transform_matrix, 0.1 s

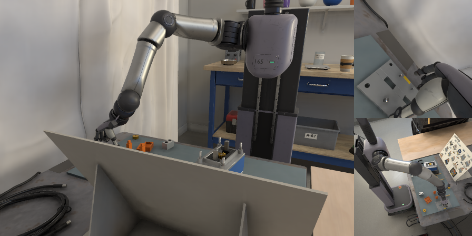R 488 -450 775, 0 0 -100, 4 -100 0, 61, tips 13 -11 103, 13 89 104, 5 37 62, -8 34 55. Base. Camera 1101 138 1146, -85 -43 -31, -45 89 0
matrix: 0.999 0.036 -0.004 0.488 0.036 -0.999 -0.003 -0.450 -0.004 0.003 -1.000 0.775; gripper: 0.061; thumb: 0.013 -0.011 0.103; index: 0.013 0.089 0.104; middle: 0.005 0.037 0.062; ring: -0.008 0.034 0.055
base: 0.000 0.000 0.000

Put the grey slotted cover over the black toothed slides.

matrix: 0.999 0.037 0.000 0.487 0.037 -0.999 -0.008 -0.449 0.000 0.008 -1.000 0.756; thumb: 0.013 -0.010 0.103; middle: 0.005 0.037 0.061
